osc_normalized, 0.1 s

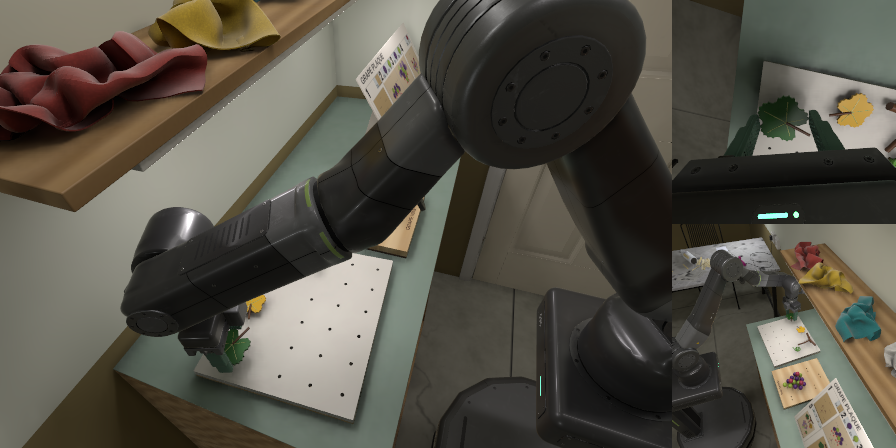R 647 207 66, 0 0 -100, 36 -93 1, 61. Base. Camera 356 394 583, 31 -66 -69, -93 -37 -6

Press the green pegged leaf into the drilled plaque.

[-0.001, -0.022, 0.066, 0.000, 0.000, 0.000, 0.07, 0.000, 0.000, 0.000]
